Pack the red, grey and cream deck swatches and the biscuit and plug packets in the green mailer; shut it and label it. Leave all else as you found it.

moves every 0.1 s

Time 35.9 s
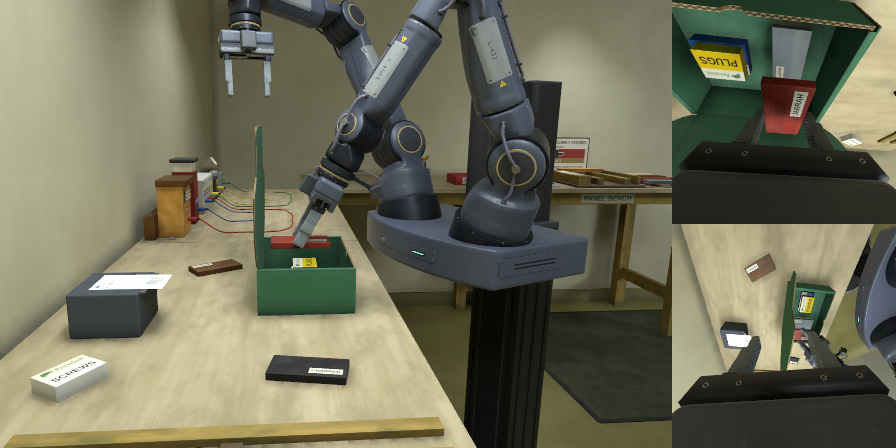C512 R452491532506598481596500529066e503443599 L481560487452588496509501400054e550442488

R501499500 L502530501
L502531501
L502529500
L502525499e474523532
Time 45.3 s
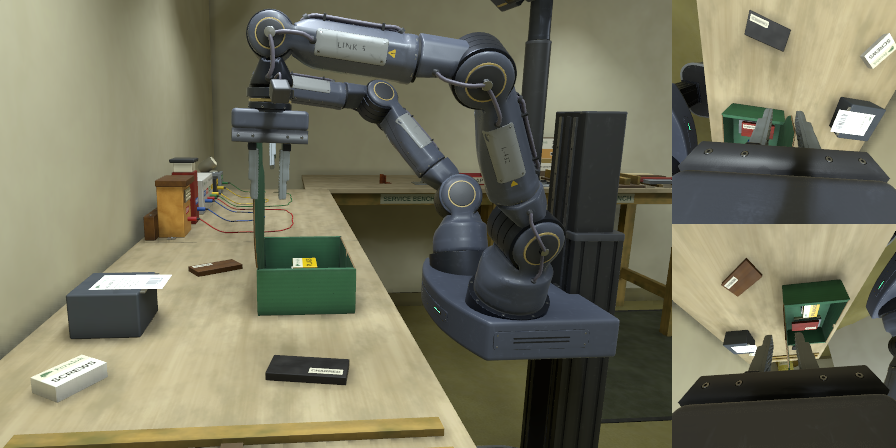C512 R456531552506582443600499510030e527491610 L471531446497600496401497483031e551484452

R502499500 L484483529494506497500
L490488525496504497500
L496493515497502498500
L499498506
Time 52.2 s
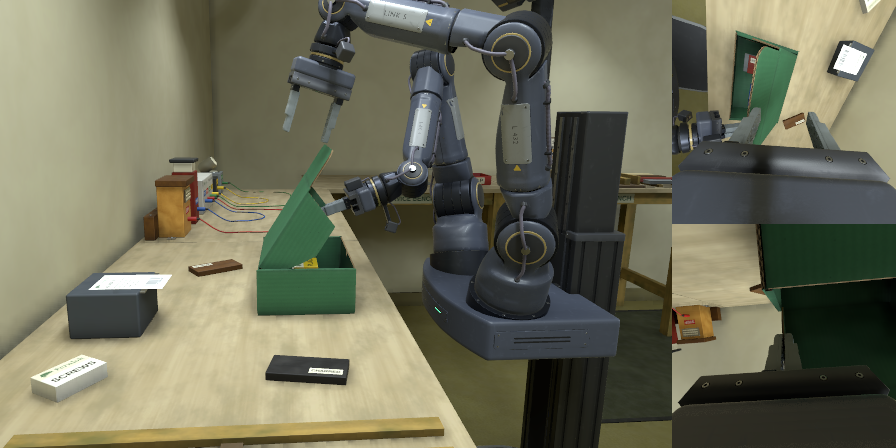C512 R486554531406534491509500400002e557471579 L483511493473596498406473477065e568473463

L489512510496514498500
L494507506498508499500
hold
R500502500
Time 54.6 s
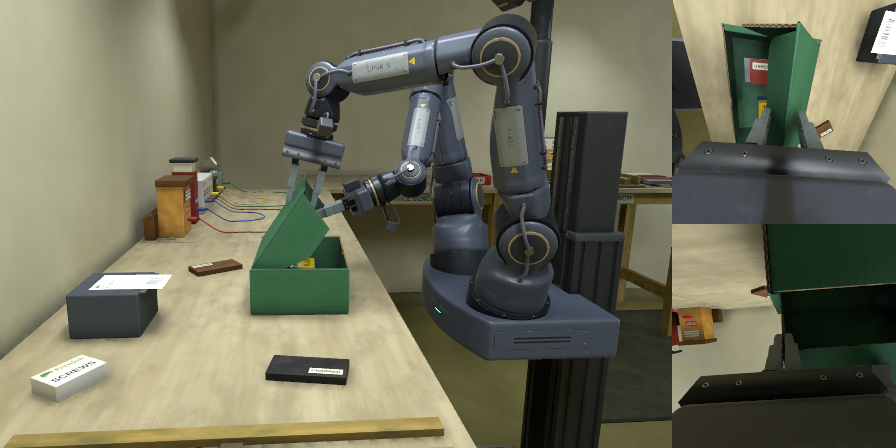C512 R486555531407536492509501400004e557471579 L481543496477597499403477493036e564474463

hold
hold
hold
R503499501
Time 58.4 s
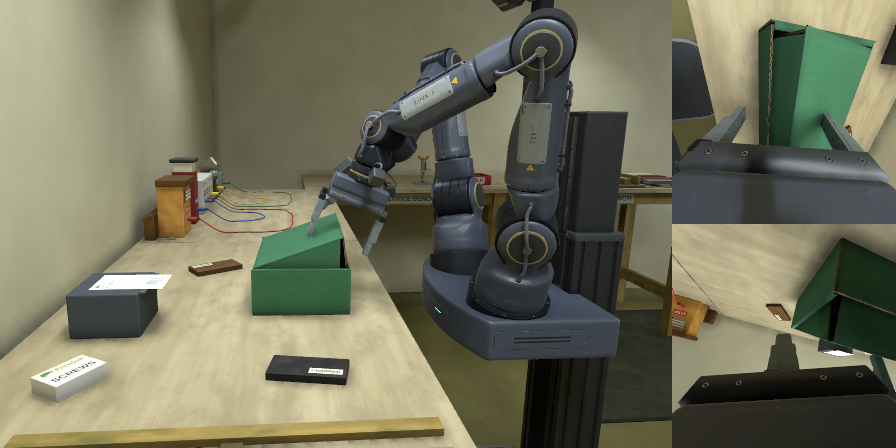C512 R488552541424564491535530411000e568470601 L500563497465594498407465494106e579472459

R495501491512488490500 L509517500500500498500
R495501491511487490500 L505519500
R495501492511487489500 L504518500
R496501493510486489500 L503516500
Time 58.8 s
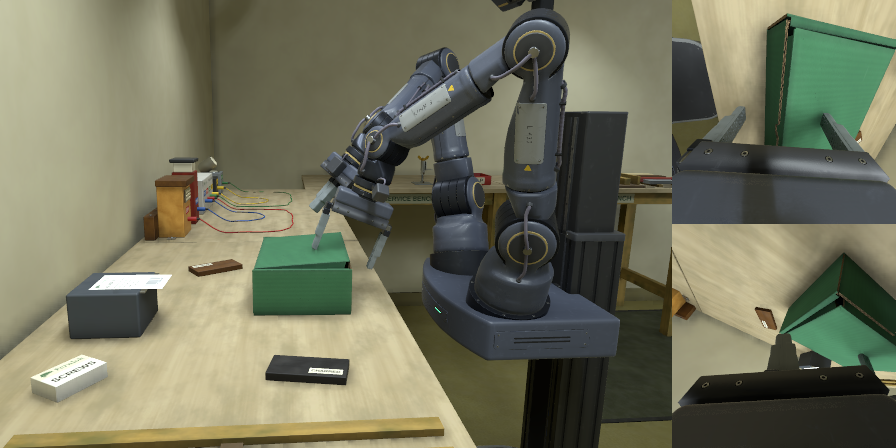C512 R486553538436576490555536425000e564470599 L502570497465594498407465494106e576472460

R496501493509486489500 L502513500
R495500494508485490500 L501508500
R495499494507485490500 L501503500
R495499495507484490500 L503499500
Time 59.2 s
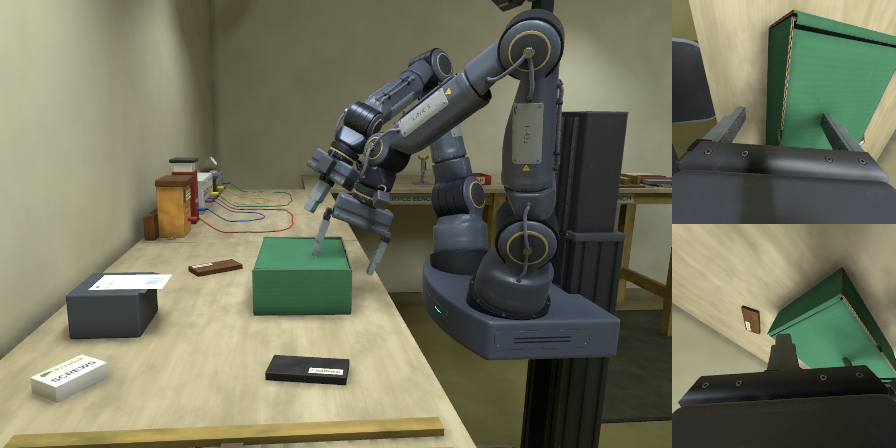C512 R483553535451586487575534443000e559471598 L502572497464593498407464494106e574472460

R494499496506484490500 L506492500
R493498496505484490500 L510478501
R493496497504484490500 L511465501500500500460
R492495497503483490500 L503461496500500502460
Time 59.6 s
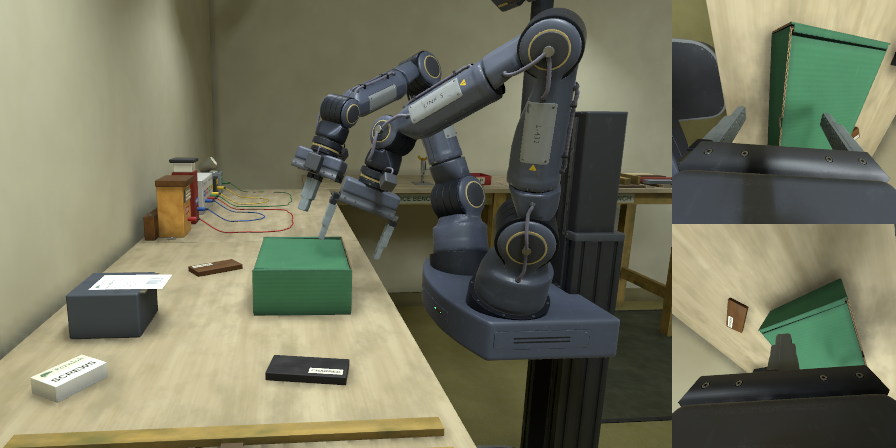C512 R480552534468593484590525464000e552473596 L505563497465594498407465494106e582472458

R490495498501483490500 L490465490500500504460
R488495499500483490500 L470476483499500507460
R488494499500483490500 L455489477499499508473
R488492499499483490500 L448496475499499509500
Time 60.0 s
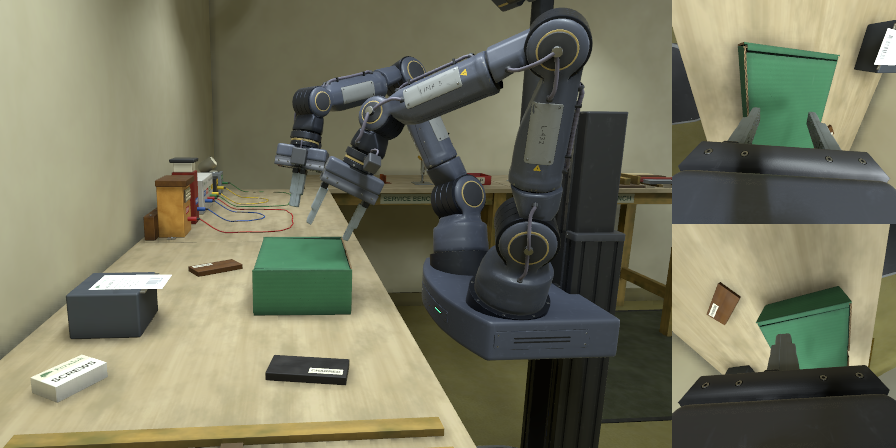C512 R476550533484597479598513484000e543477596 L494554491457590497410457494066e583472458

R488492500499484491500 L447498474499499509500
R489492501498487493500 L448499475499500509500
R492493500498490494500 L448499475500500509500
R495496500499494496500 L447499474500499509500
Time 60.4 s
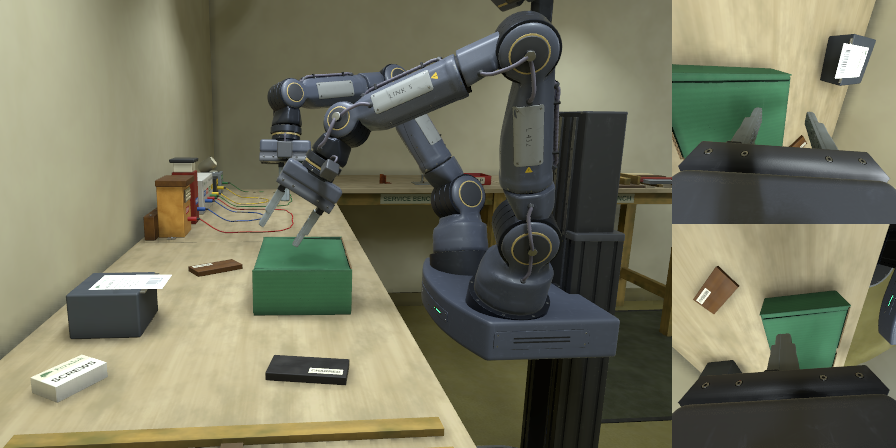C512 R470547533501597475600500505000e533482594 L469554478446584496416446494061e572473459

L447500474499499509500
L448501474499499509500
L449501474500499509500
L449503474500499509500
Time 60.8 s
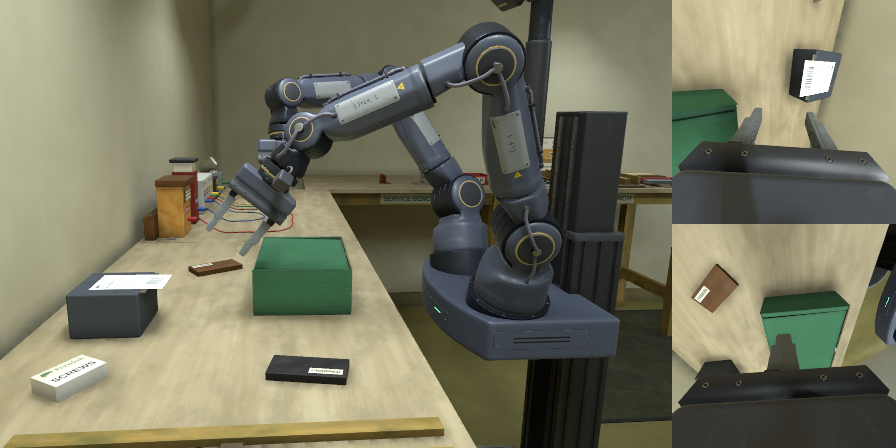C512 R470547533502597475600500506000e532482593 L448555467437577494423436493061e558478458

L452505476499500509500
L459506479499500508500
L468505484500499506500
L482503491
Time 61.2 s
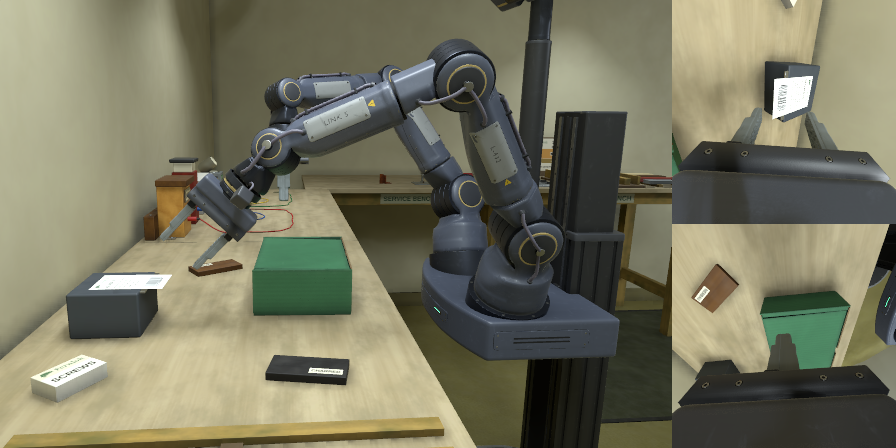C512 R470547533502597475600500506000e532482593 L432558458430571493429430493061e546484456

L493500498
L500499501
hold
hold
hold
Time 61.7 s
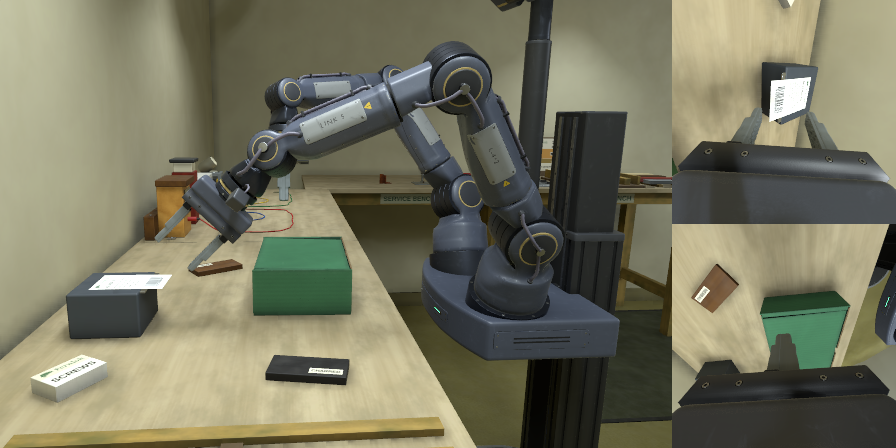C512 R470547533502597475600500506000e532482593 L431558458430571493430429493061e545485456

L493507500500501501500
L485515500
L481519499499501500500
L482517499
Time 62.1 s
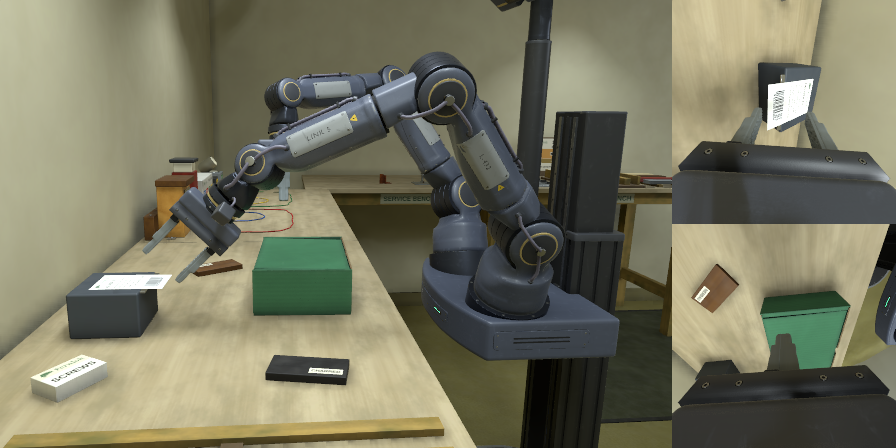C512 R470547533502597475600500506000e532482593 L425564458429571494430429494061e539489456

L487513499
L492508500
hold
hold
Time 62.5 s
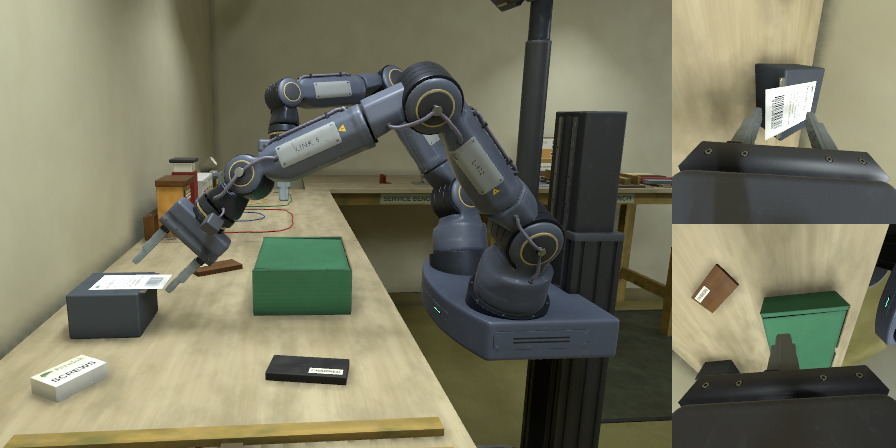C512 R470547533502597475600500506000e532482593 L422567457429570494430429494061e535493456

L501499500
L501499500500500500460
L501499500500500500460
L501499501500500500460
hold
L501499501500500500460
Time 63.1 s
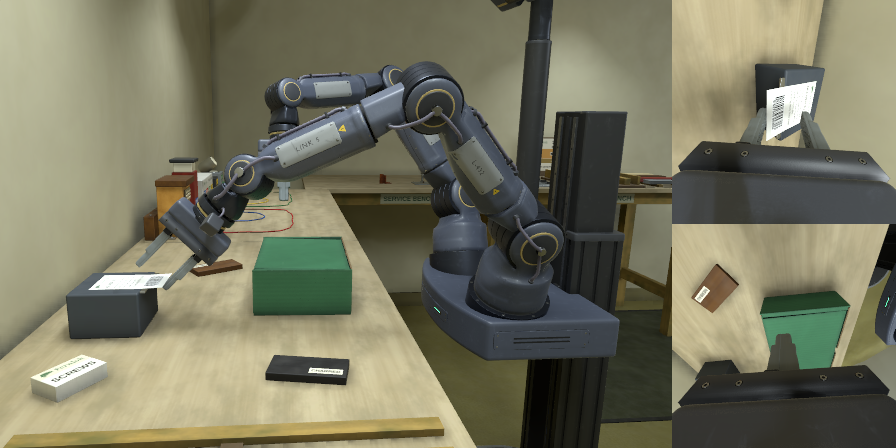C512 R470547533502597475600500506000e532482593 L422567458430571494429429494041e535493456

L500498500500500501460
hold
L499501500500500500500
hold
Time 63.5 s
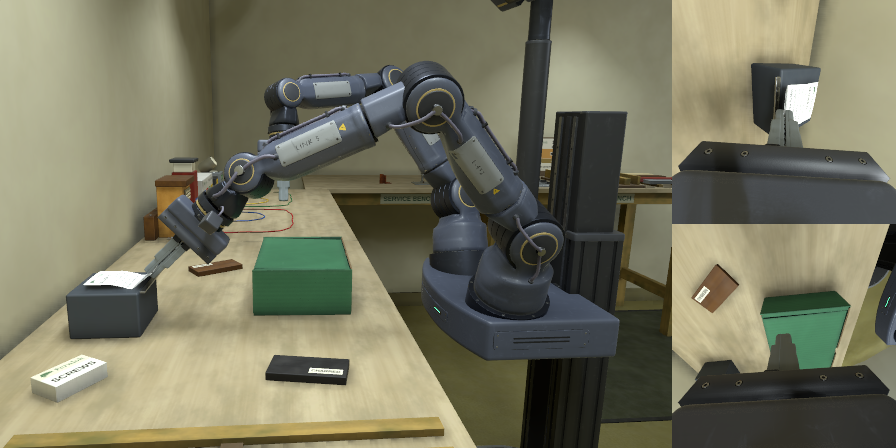C512 R470547533502597475600500506000e532482593 L421566457428569494431428494000e535493456

hold
L504502501
L503497501
L501490501
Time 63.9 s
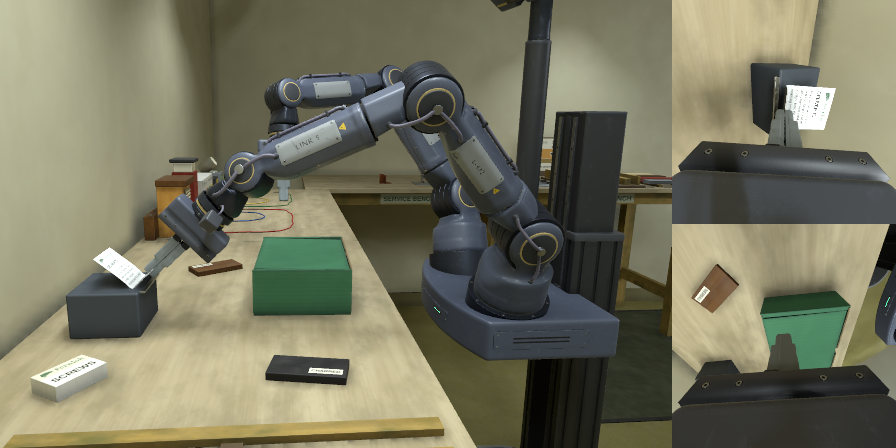C512 R470547533502597475600500506000e532482593 L421565457429570494431428494000e535493456

L498480500
L496473500
L495469500
L497467500
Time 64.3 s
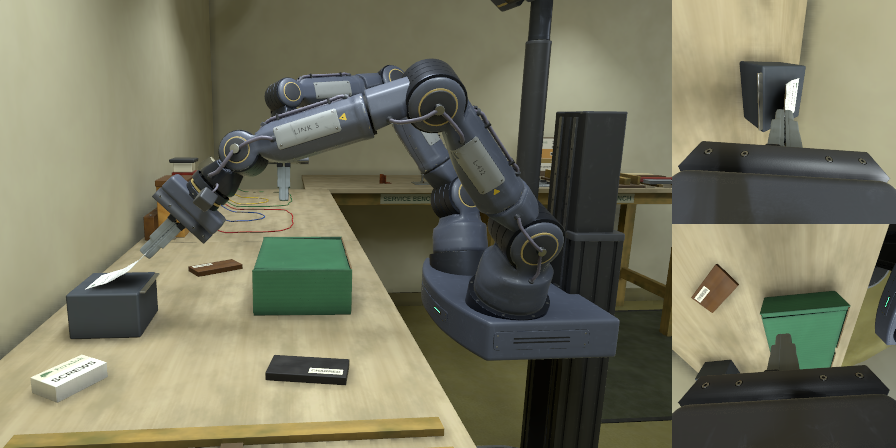C512 R470547533502597475600500506000e532482593 L419556457429570494430429494000e536492455

L500466500
L503468500
L505472502
L511480505
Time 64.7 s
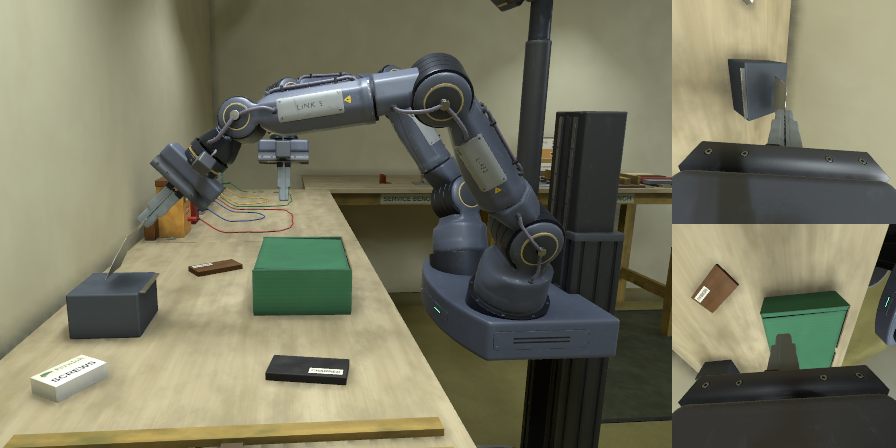C512 R470547533502597475600500506000e532482593 L420543457429571494430429494000e539490455

L519490512500500502500
L528498520499500503500
L535501526499500503500
R501499501 L539502528500500503500
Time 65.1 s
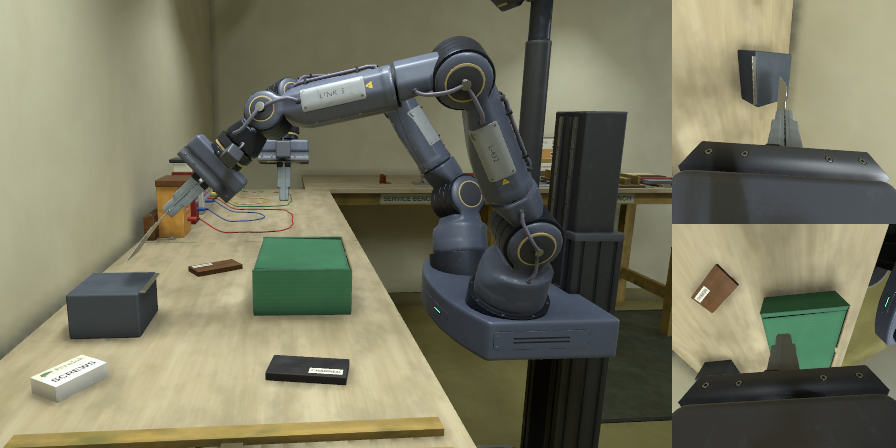C512 R470547533502597475600500506000e532482593 L430541465427568493432427495000e549482458

L543502529500500503500
L545501529500501503500
L546501530500501503500
L546501529500501502500
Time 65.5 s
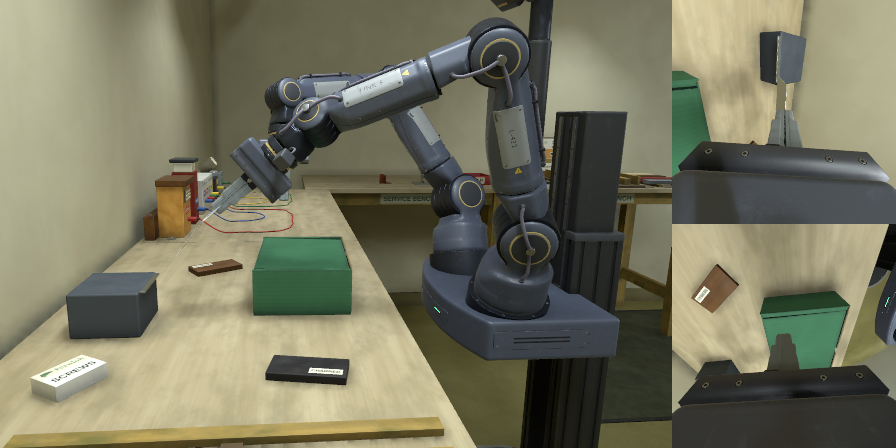C512 R470547533502597475600500506000e532482593 L448542477424564494436424495000e563474463

L547501530500501502500
L547501529500501502500
L546502528500501503500
L544502527500501503500
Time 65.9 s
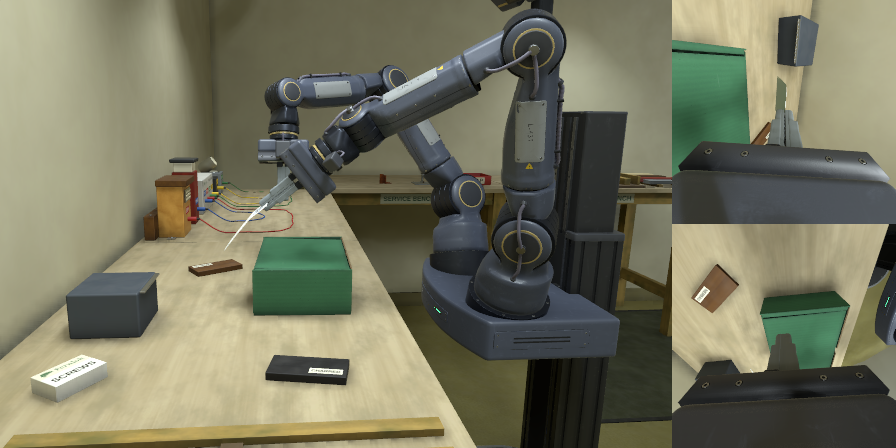C512 R470547533502597475600500506000e532482593 L467542489421561495439421497000e577471462

L543503527500501503500
L538503525500500503500
L532503521500500503500
L521502514500500502500
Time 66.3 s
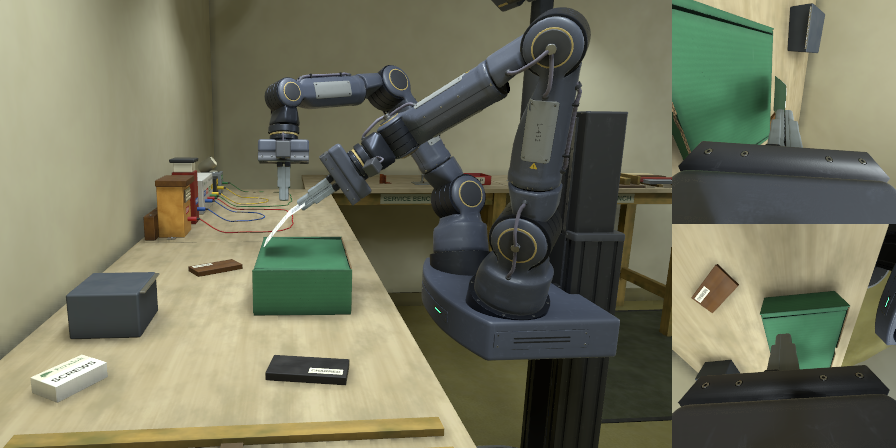C512 R470547533502597475600500506000e532482593 L482544499418558495443418497000e584472460

L511501507
hold
hold
hold
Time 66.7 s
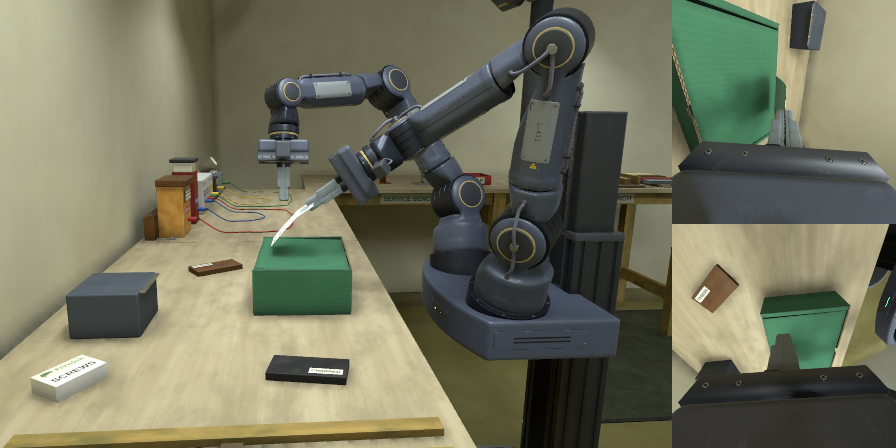C512 R470547533502597475600500506000e532482593 L485544501418557495443418497000e585472460

R502502487 L501512500
R503505473 L502523500501500500500
R503507459 L506526500
R504509453 L510521500
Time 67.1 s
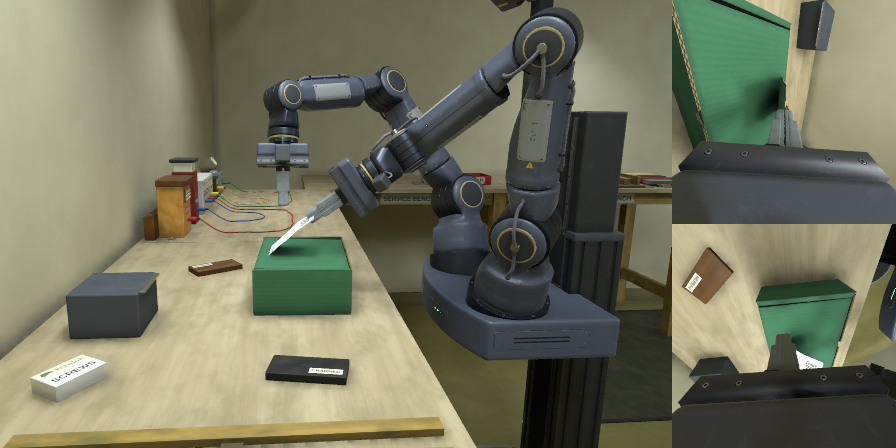C512 R471549523502597476600500506000e529484588 L486552501418557496443418497000e581471462

R505513450 L511519500
R504518452 L510519501
R503524459 L509518501
R502527469 L508516501
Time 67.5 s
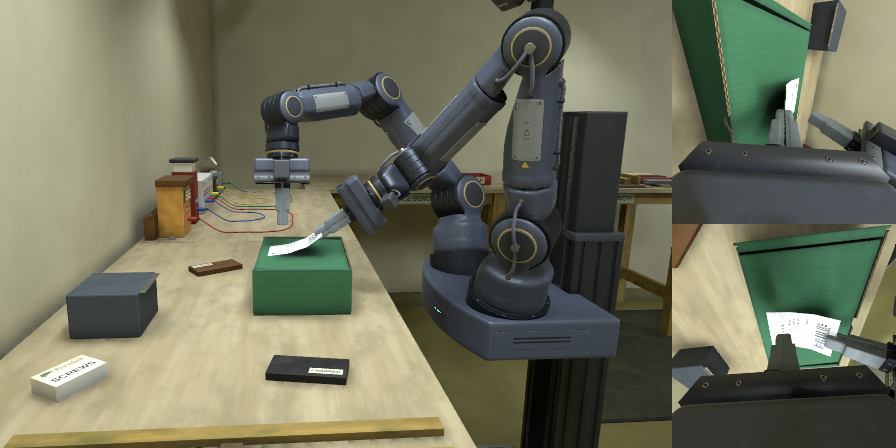C512 R472555505502597476600500506000e524489575 L489559501418557496443418497000e577471464

R502525482 L506512501
R502521490 L504508501
R502516496
R501511500 L501500501500500500514
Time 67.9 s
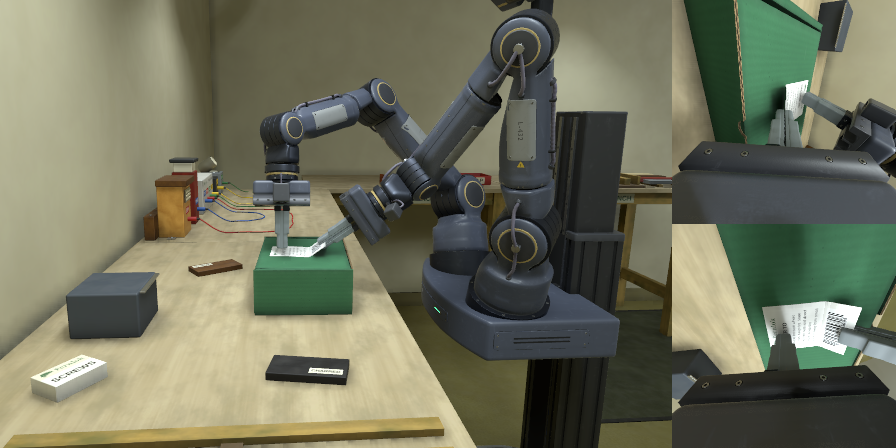C512 R472566497502597475600500505000e521492570 L491564501418557496443418497000e574471466

R501506501
hold
L501500500
hold
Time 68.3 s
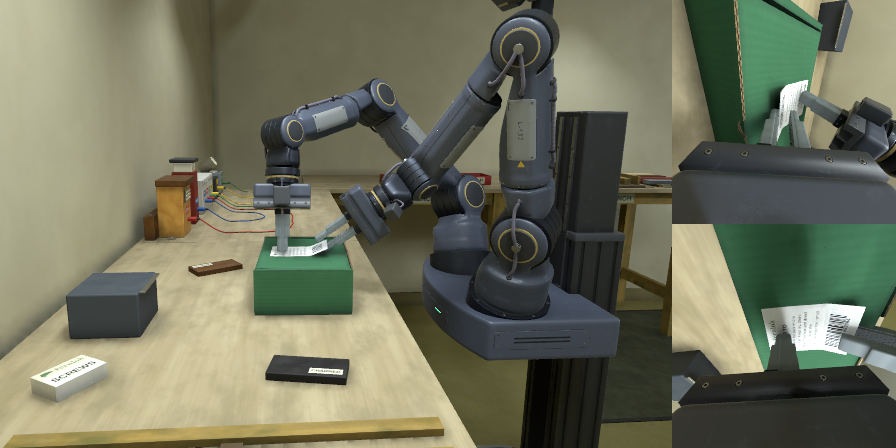C512 R473566497501597475600500506000e521492570 L491564501418557496443418497014e574471466

hold
hold
L503497500
L506495501
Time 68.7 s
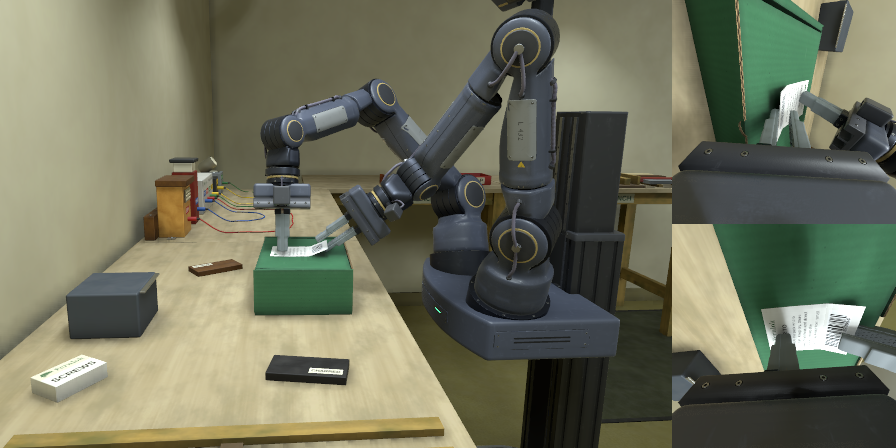C512 R473566497501597475600500505000e521492570 L491564501418557496443418497014e574471466

L512493501
R501502501 L517490501
R503497501 L523483501
R507492501 L527478500500500499500
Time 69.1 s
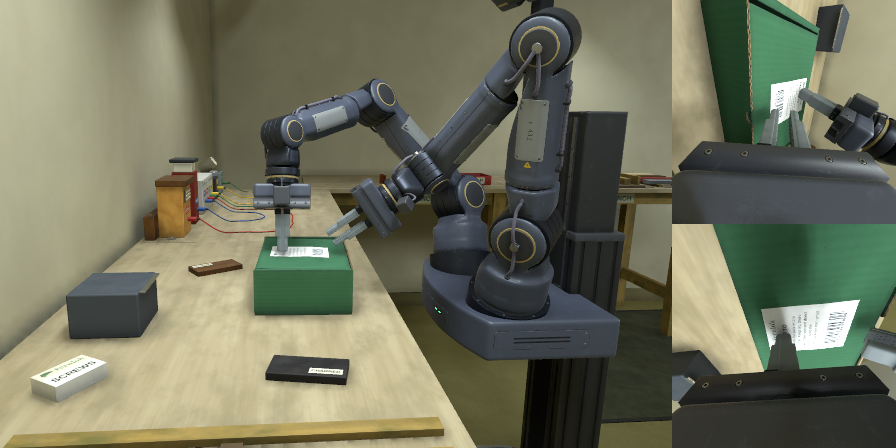C512 R473566498502597475600500505000e521492571 L497559501418557496443418496014e583471461

R518492502 L528476492500500495500
R528497502 L527476484500500490500
R523505501 L522477478500500487500
R512510501 L518478476500500486500
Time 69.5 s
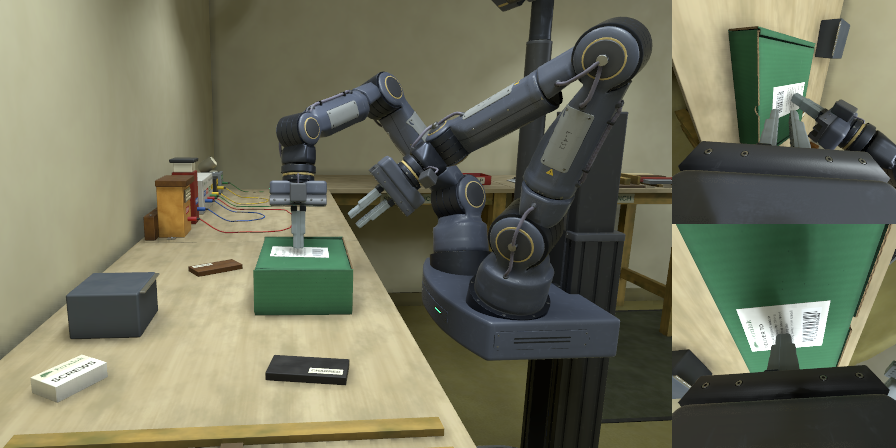C512 R481565498501597475600500506000e526488573 L508549496425566496434425496014e603478448

L513480474500500486500e525518479
L511481474500500486540
R503497501 L510482474501500485540
R507492502 L509482474501500485540
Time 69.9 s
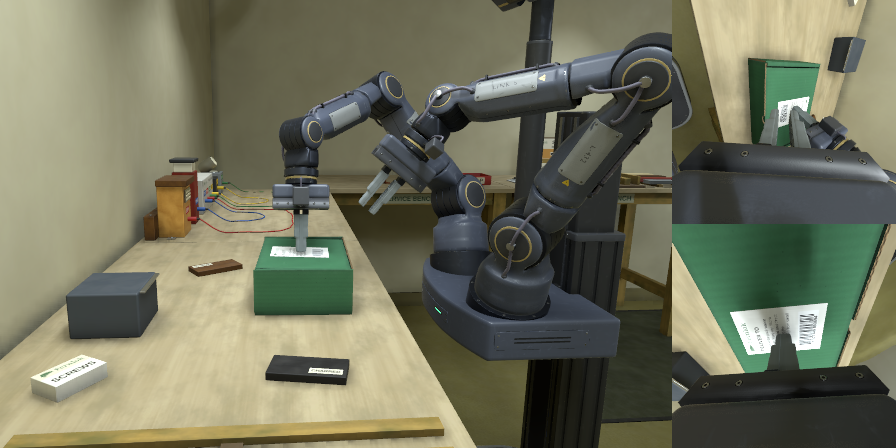C512 R482567498501597475600500505000e526488573 L513541485440580497420440495014e611484441

R518492502 L507482474500500486540
R527498502 L506484476500500488540
R522505501 L504487481500500490540
R511509501 L503490486500500493540
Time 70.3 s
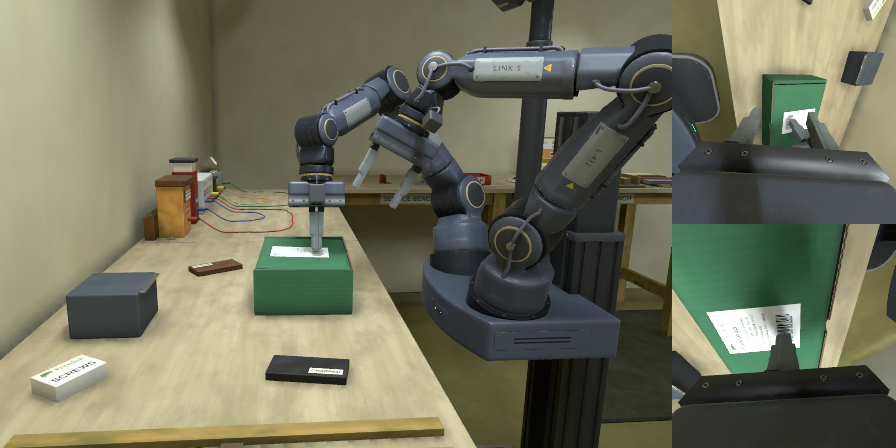C512 R490566498501597475600500506000e530484575 L515535474455589499411455495072e612484441

R503508502 L501495493499500496539
R501501502 L501498498
R501492502
R501479502500500500540
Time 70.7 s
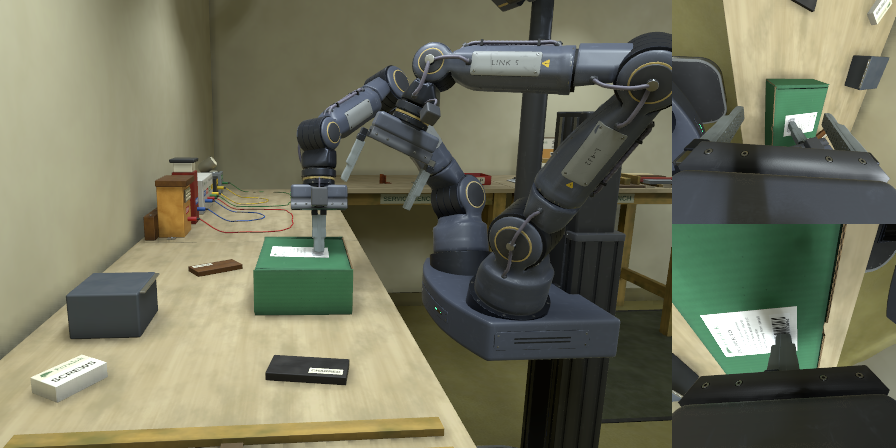C512 R491566499502597476600500506000e530484576 L515534472459591498409459495110e611484441

R500465505500500501540
R498458511500500500540
R494455520500500500540
R492459527500500500540
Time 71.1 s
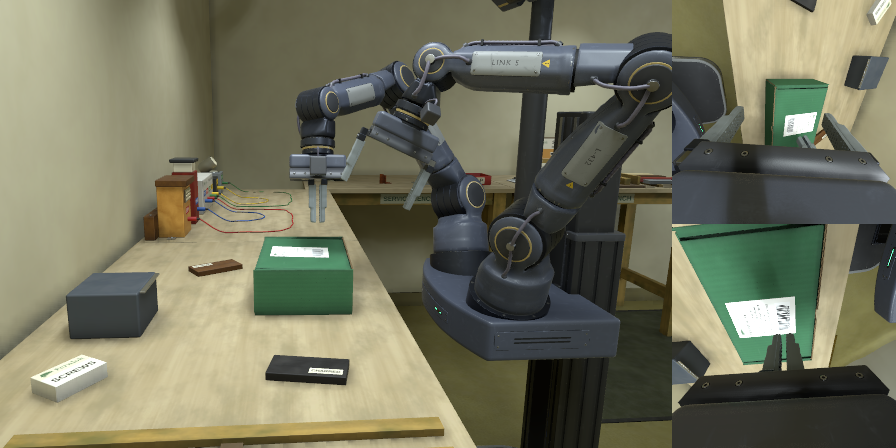C512 R489550503501597475600500505013e534481580 L515534472458591498409458495110e611484441

R492467530500500500540
R493475529500500500540
R495486519500500500540
R499495507500500500540
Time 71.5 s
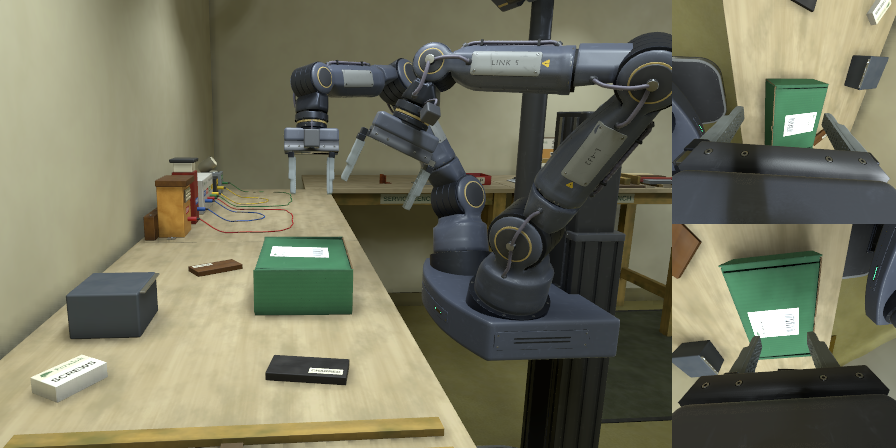C512 R486539513501597475600500505071e537479587 L515534473458591498409458495110e611484441

R501499501500500500539
hold
hold
hold
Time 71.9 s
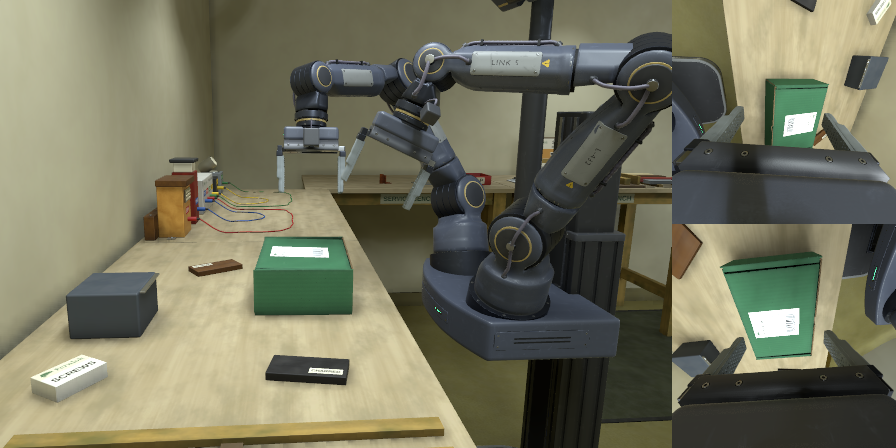C512 R486539513501597475600500505110e537479587 L515534472458591498409458495110e611484441

hold
hold
hold
hold
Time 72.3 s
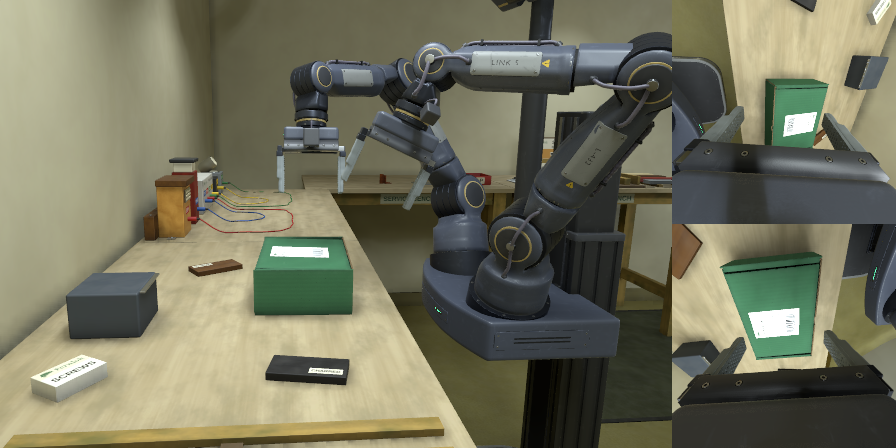C512 R486539513501597475600500505110e537479587 L515534472458591498409458495110e611484441

hold
hold
hold
hold
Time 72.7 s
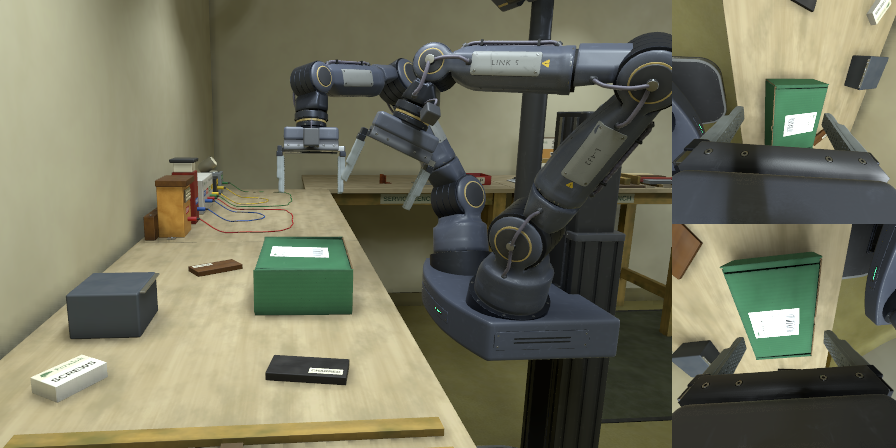C512 R486539513501597475600500505110e537479587 L515534472458591498409458495110e611484441

done
